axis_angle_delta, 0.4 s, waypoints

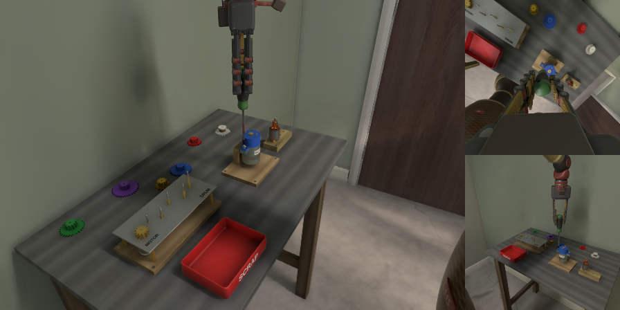R 641 -292 269, 0 0 -100, 35 -94 0, 32. Camera 440 419 550, 26 -80 -55, -96 -29 -3

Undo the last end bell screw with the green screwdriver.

position: 0.0 -0.4 0.0; rotation: 0.00 0.00 -1.00 53.9; gripper: 0.0
